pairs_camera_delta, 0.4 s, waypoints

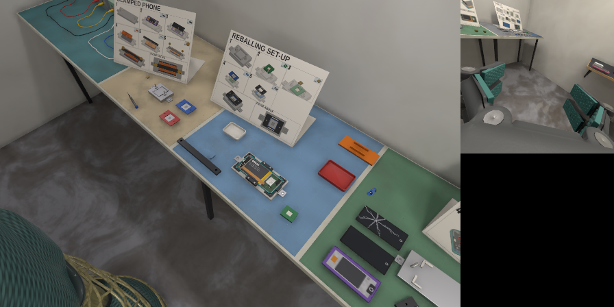R -126 866 243, 95 29 12, -17 81 -56, 112. Base. Camera 856, -1 -58 -81

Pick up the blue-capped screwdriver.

position x=+1 y=+1 z=+0 rotation rx=+0.0 ry=-0.1 rz=+0.0 | base forward=-21 left=+0 turn_left=+0.1
